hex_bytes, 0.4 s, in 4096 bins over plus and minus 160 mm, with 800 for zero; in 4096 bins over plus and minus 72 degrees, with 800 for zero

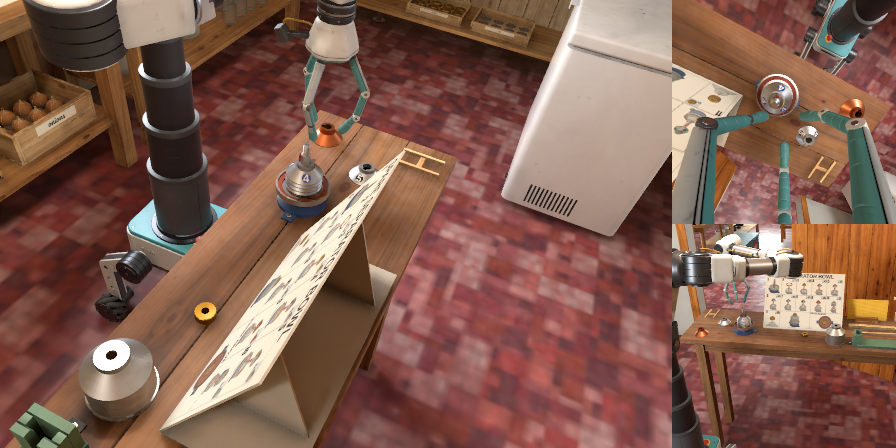R 37 544 803, 0 100 0, 48 0 88, 54, tips 0 -33 199, 29 17 199, -29 17 199. Base. Camera 715, 8 70 71, 99 -11 0

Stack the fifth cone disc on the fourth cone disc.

5F5BE2A448057F66C8AEB800800800800800800800800800800800800
